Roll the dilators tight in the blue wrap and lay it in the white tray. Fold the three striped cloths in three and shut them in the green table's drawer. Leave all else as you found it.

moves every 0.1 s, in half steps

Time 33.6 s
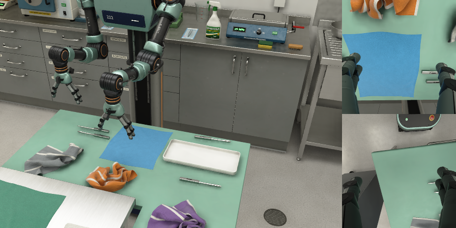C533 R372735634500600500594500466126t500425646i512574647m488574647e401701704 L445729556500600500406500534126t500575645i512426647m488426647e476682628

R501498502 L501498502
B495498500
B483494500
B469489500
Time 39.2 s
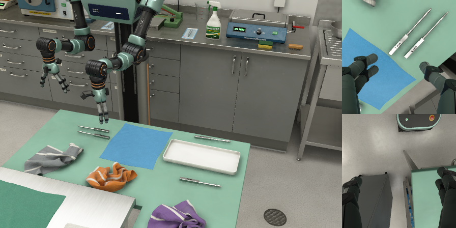C533 R349735660500600500594500466126t500425646i512574647m488574647e379701730 L424732590500600500464500593073t500546646i512455647m488455647e454687663

L499506509500526500500
L498508507500528500500
L498508507500528500500
L498508507500528500500
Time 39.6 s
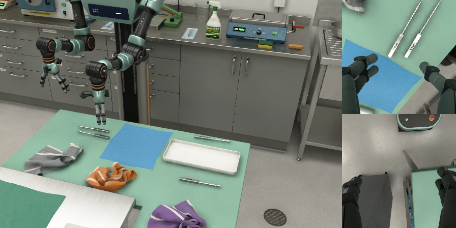C533 R349735660500600500594500466126t500425646i512574647m488574647e379701730 L423734591500600500486500599073t500546646i512455647m488455647e454688664

L498508507500528500500
L498510507500528500500
L498512505500528500500
L496512506500528500500
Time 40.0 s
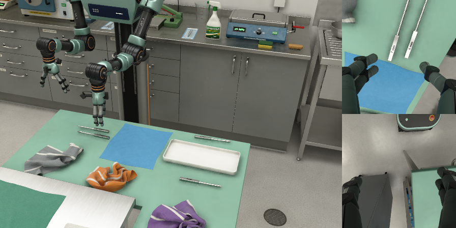C533 R349735660500600500594500466126t500425646i512574647m488574647e379701730 L423737592500600500507500600073t500546646i512455647m488455647e453689665

L496512506500528500500
L496512506500526500500
L495514504500526500500
L495520504500520500500
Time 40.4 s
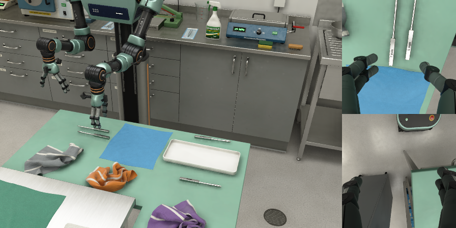C533 R349735660500600500594500466126t500425646i512574647m488574647e379701730 L421740593500600500526500597073t500546646i512455647m488455647e453689666

L493526505500512500500
L491534506500506500500
L493536505
L495528504
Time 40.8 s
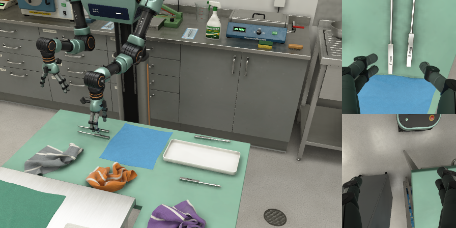C533 R349735660500600500594500466126t500425646i512574647m488574647e379701730 L420746593501600500530499595073t500546646i512455647m488455647e453689666

L497516503
L499506503
hold
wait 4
L501496504
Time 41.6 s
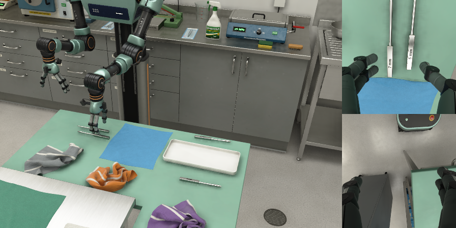C533 R349735660500600500594500466126t500425646i512574647m488574647e379701730 L419749594500600500530500595073t500546646i512455647m488455647e453689666

hold
hold
hold
L501500502
L501504502
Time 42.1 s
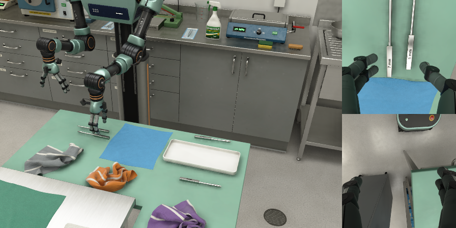C533 R349735660500600500594500466126t500425646i512574647m488574647e379701730 L419749594500600500530500595073t500546646i512455647m488455647e453689666

L501510502
L501514502
L499516503
L500518504499500503500
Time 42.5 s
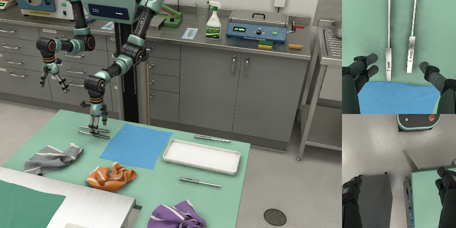C533 R349735660500600500594500466126t500425646i512574647m488574647e379701730 L419753594500600500530500595073t500546646i512455647m488455647e453689666

L501518504
L501518504
L499512503
L499506503
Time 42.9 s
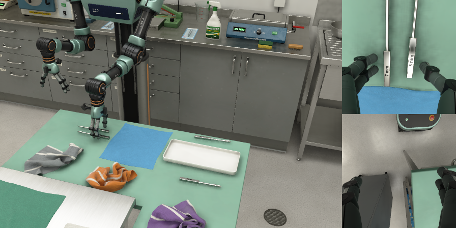C533 R349735660500600500594500466126t500425646i512574647m488574647e379701730 L419756594500600500530500595073t500546646i512455647m488455647e453689666

hold
L501500502
hold
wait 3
L501502502
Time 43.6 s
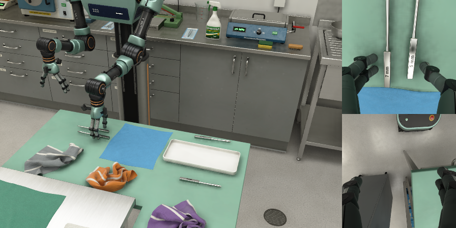C533 R349735660500600500594500466126t500425646i512574647m488574647e379701730 L419756594499600500530500595073t500546646i512455647m488455647e453689666

hold
L503502501
L503502501
L501504502
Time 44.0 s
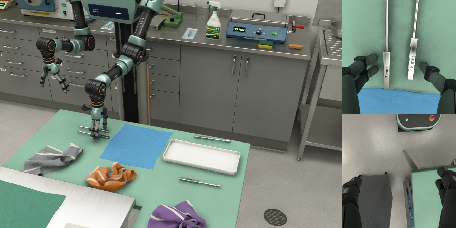C533 R349735660500600500594500466126t500425646i512574647m488574647e379701730 L419757594500600500530500595073t500546646i512455647m488455647e453689666

L501504502
L501502502
L501504504
L501498502
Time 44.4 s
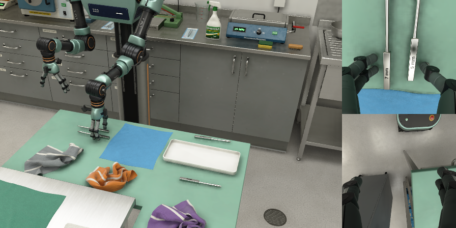C533 R349735660500600500594500466126t500425646i512574647m488574647e379701730 L419758594499600499530501595073t500546646i512455647m488456647e453689666

hold
hold
hold
hold
hold
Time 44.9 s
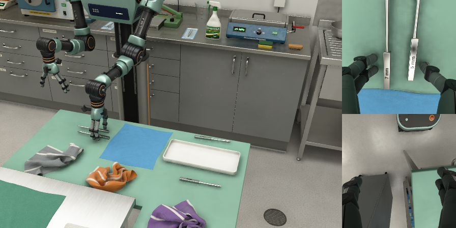C533 R349735660500600500594500466126t500425646i512574647m488574647e378701730 L419758594499600500530500595074t500546646i512455647m488455647e453689666

Lt500497500i500504500m500504500
Lt500496500i500505500
L501500502m500505500
Lt500496500i500505500m500505500
L501500504t500496500i500505500m500505500
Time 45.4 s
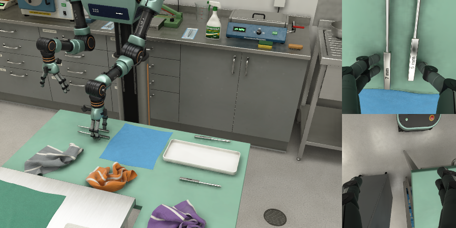C533 R349735660500600500594500466126t500425646i512574647m488574647e379701730 L419758594499600500530501595065t500541646i512460647m488459647e453689666

Lt500495500i500505500m500505500
Li500505500m500505500
Lt500495500i500505500m500505500
Lt500495500i500505500m500505500
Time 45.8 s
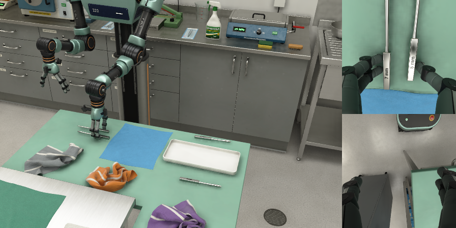C533 R349735660500600500594500466126t500425646i512574647m488574647e379701730 L419758594499600500530500595057t500538646i512464647m488464647e453689666

Lt500495500i500505500m500505500
Lt500494500i500505500m500505500
Lt500494500i500506500m500505500
Lt500494500i500506500m500505500
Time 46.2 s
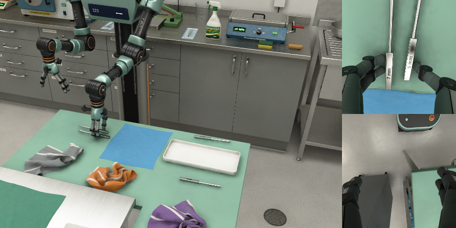C533 R349735660500600500594500466126t500425646i512574647m488574647e378701730 L419758594499600500530500595047t500533646i512469647m488468647e453689666

Lt500493500i500506500m500505500
Lt500493499i500506500m500506500
Lt500493499i500506500m500506500
Lt500493500i500506500m500506500
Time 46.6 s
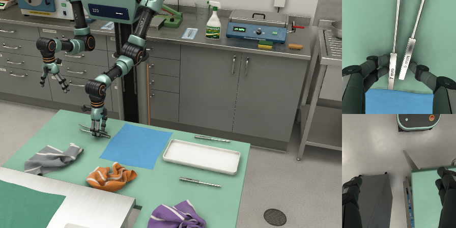C533 R349735660500600500594500466126t500425646i512574647m488574647e378701730 L419758594499600500530500595033t500525646i512476647m488475647e453689666

Lt500494500i500506500m500506500
Lt500495500i500506500m500506500
Lt500499500i500506500m500502500
Li500506500
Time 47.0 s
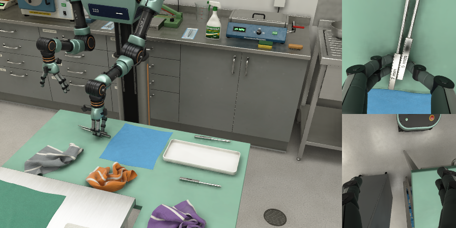C533 R349735660500600500594500466126t500425646i512574647m488574647e378701730 L419758594499600500530500595025t500522646i512482647m488478647e453689666

Lt500498499i500502499m500502499
Lt500489496i500506497m500508497
Lt500481493i500512495m500514496
Lt500477490i500516493m500517494
Li500516494
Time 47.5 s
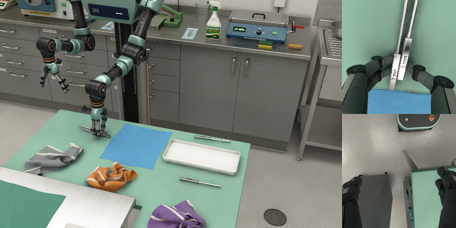C533 R349735660500600500594500466126t500425646i512574647m488574647e378701730 L419758594499600500530500595021t500520645i512483646m488481646e453689666

Lt500479491
hold
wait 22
L501496502
L501492502
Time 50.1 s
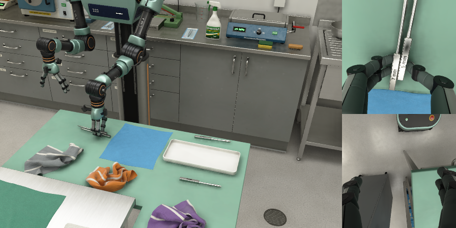C533 R349735660500600500594500466126t500425646i512574647m488574647e378701730 L419758594500600500530500595021t500519645i512483646m488481646e453689666

L500486500
L502480499
L503476501
L501482504
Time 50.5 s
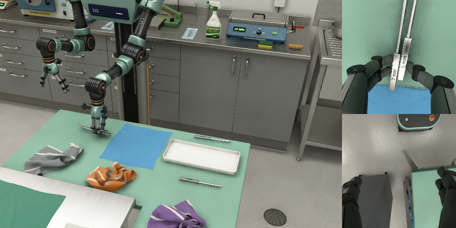C533 R349735660500600500594500466126t500425646i512574647m488574647e379701730 L419754594499600500530500595021t500519645i512483646m488481646e453689666

hold
hold
hold
Li500517493
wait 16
Lt500480492
hold
hold
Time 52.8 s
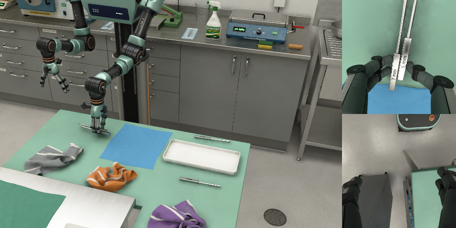C533 R349735660500600500594500466126t500425646i512574647m488574647e379701730 L419754594500600500530500595021t500519645i512483646m488481646e453689666

hold
L503494501
L503490501
L505484502
L507480502
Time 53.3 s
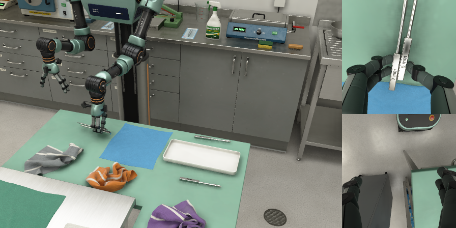C533 R349735660500600500594500466126t500425646i512574647m488574647e379701730 L420752594499600500530500595021t500519645i512483646m488481646e453690667

L509478501
L510478503
L509478501
L509478501
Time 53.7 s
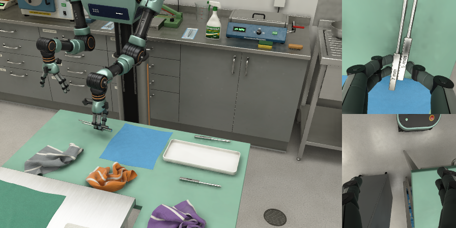C533 R349735660500600500594500466126t500425646i512574647m488574647e379701730 L422748594499600500530500595021t500519645i512483646m488481646e454690667

L506482500
L504488500
hold
hold
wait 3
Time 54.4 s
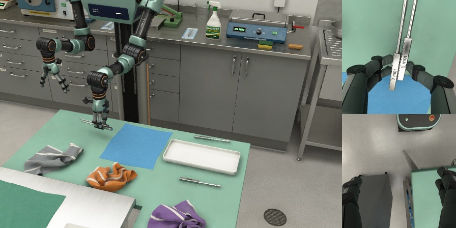C533 R349735660500600500594500466126t500425646i512574647m488574647e379701730 L422747594499600500530500595021t500519645i512483646m488481646e455690667

Lm500517494 B501502500
B502503500
B503505500
L503498501m500516494 B504505500
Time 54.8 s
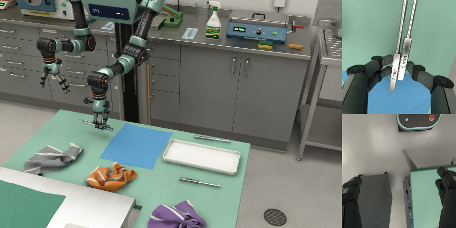C533 R350735659500600500594500466126t500425646i512574647m488574647e379701729 L423747593500600500530500595021t500519645i512483646m488481646e455690666

B504506500
B505507500
B505508500
B505509500
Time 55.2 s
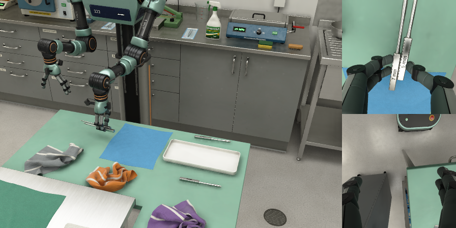C533 R352735656500600500594500466126t500425646i512574647m488574647e381701726 L425747589500600500530500595021t500519645i512483646m488481646e457690663

B505509500
B506509500
B506508500
B506509500
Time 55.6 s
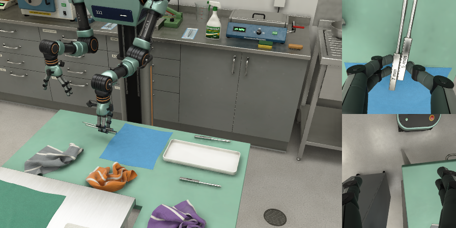C533 R355735652500600500594500466126t500425646i512574647m488574647e384701723 L428747586499600500530500595021t500519645i512483646m488481646e460690660

B506509500
B505508500
B504507500
B504507500
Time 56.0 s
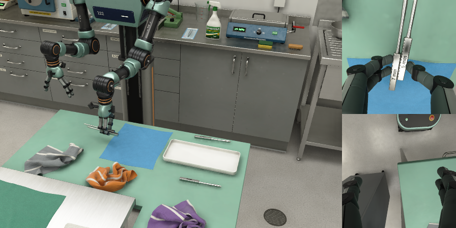C533 R358735649500600500594500466126t500425646i512574647m488574647e387701720 L431747583499600500530500595021t500519645i512483646m488481646e463690656

B504506500
B503504500
B502503500
B502503500
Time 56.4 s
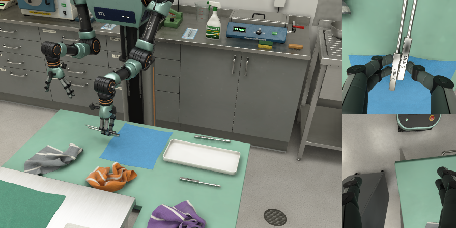C533 R359735647500600500594500466126t500425646i512574647m488574647e388701718 L432747581499600500530500595021t500519645i512483646m488481646e464690655

hold
hold
B501501500
B502503500
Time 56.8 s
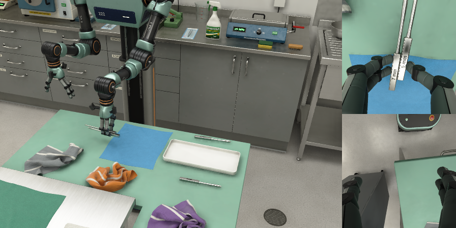C533 R359735647500600500594500466126t500425646i512574647m488574647e389701717 L432747581500600500530500595021t500519645i512483646m488481646e465690654

B503504500
B503505500
B504506500
B505507500
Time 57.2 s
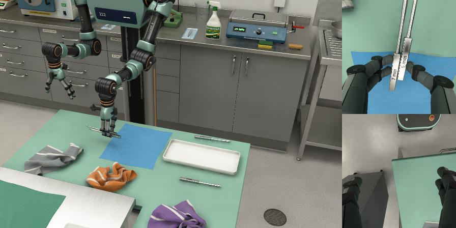C533 R361735645500600500594500466126t500425646i512574647m488574647e390701715 L434747578500600500530500595021t500519645i512483646m488481646e466690652

B505508500
B505509500
B505509500
B506509500
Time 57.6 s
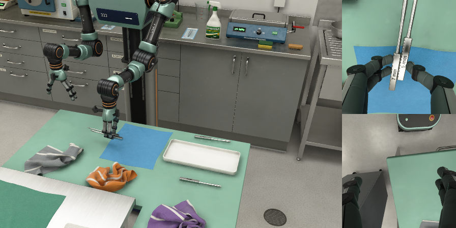C533 R363735642500600500594500466126t500425646i512574647m488574647e393701712 L436747575500600500530500595021t500519645i512483646m488481646e469690649

B506509500
B506508500
B505508500
B505507500
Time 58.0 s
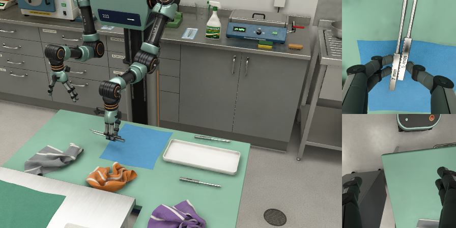C533 R366735638500600500594500466126t500425646i512574647m488574647e395701708 L439747571500600500530500595021t500519645i512483646m488481646e471690645

B504506500
B503505500
B503505500
hold
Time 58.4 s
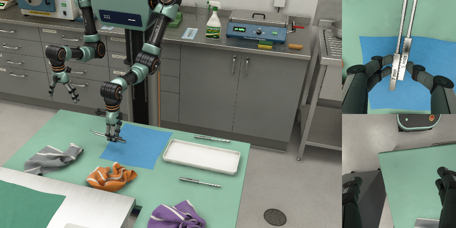C533 R368735636500600500594500466126t500425646i512574647m488574647e397701706 L441747569499600500530500595021t500519645i512483646m488481646e473690643

B501502500
hold
B501501500
B502502500
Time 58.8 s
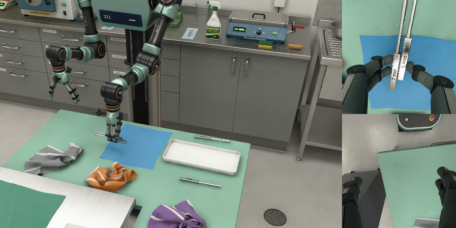C533 R368735636500600500594500466126t500425646i512574647m488574647e397701705 L441747569499600500530500595021t500519645i512483646m488481646e473690642

B502503500
B503505500
Lm500517494 B504506500
B505507500
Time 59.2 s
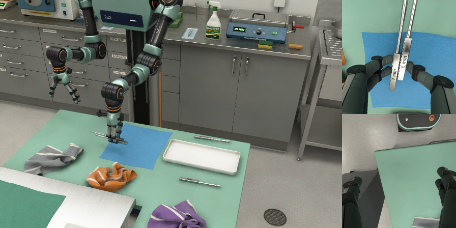C533 R370735633500600500594500466126t500425646i512574647m488574647e399701704 L443747567500600500530500595021t500519645i512483646m488481646e475690640

B505507500
B505508500
B505509500
B506509500
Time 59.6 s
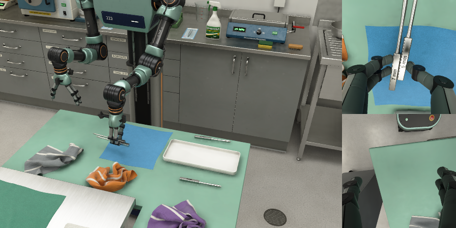C533 R372735630500600500594500466126t500425646i512574647m488574647e401701700 L445747564500600500530500595021t500519645i512483646m488481646e477690637

B506509500
B506508500
B505508500
B505508500
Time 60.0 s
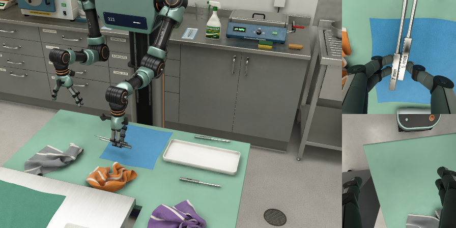C533 R375735627500600500594500466126t500425646i512574647m488574647e404701697 L448747560499600500530500595021t500519645i512483646m488481646e480690634

B504507500
B504506500
B503505500
B503504500
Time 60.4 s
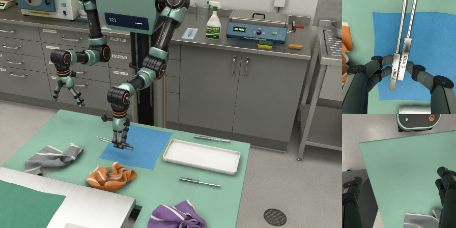C533 R377735624500600500594500466126t500425646i512574647m488574647e406701694 L450747558499600500530500595021t500519645i512483646m488481646e482690631

hold
B501501500
hold
B501502500
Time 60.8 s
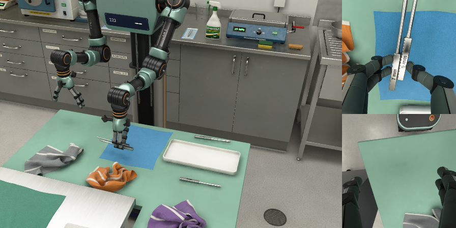C533 R377735624500600500594500466126t500425646i512574647m488574647e406701694 L450747557499600500530500595021t500519645i512483646m488481646e482690631

B501503500
B502504500
B503505500
B505506500
